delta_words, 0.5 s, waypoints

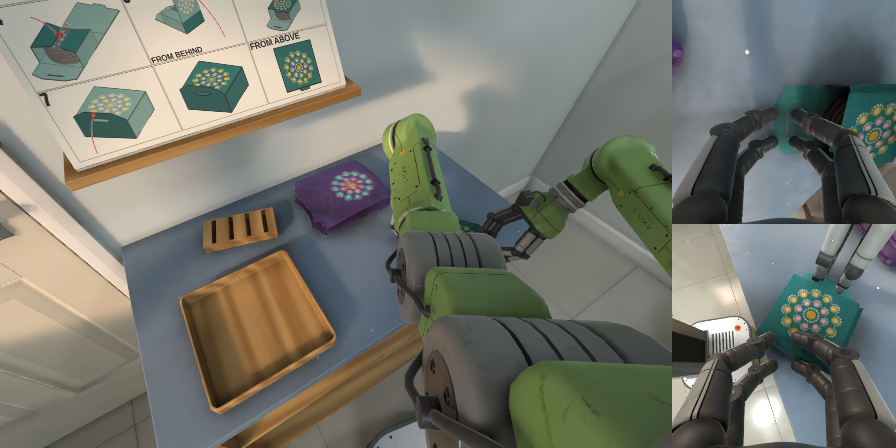R 321 552 385, -59 80 -10, -17 -1 98, 15, tips 18 -15 146, 18 16 147, -18 16 146, -18 -16 146. L 176 582 446, 21 98 -8, 91 -22 -35, 12, tips 19 14 146, 18 -14 146, -18 -14 146, -18 14 147. Base. Camera 1399, -2 77 63, 100 2 0

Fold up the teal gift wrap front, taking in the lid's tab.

R down 2 tipaway 0 open 1i500501501m500503501r500500500 L right 8 down 1 near 3 tipaway 0 open 1t500500500i500500500m500500500r500500500 B500500500
